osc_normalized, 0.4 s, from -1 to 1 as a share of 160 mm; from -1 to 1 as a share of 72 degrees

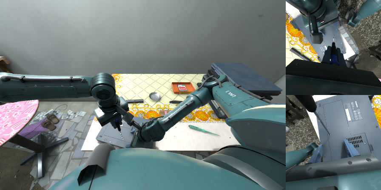R 316 -34 39, 33 47 -82, 82 -57 1, 66. L 339 5 190, 0 1 -100, -32 95 1, 17. Base. Head -20 45. Camera 105 -28 574, 67 -24 -71, -34 -94 0

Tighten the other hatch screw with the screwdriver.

[0.000, 0.000, 0.000, 0.000, 0.000, 0.000, -0.19, -0.004, -0.018, -0.001, 0.002, 0.001, -0.710, 1.00, 0.000, 0.000, 0.000, 0.000, 0.000]
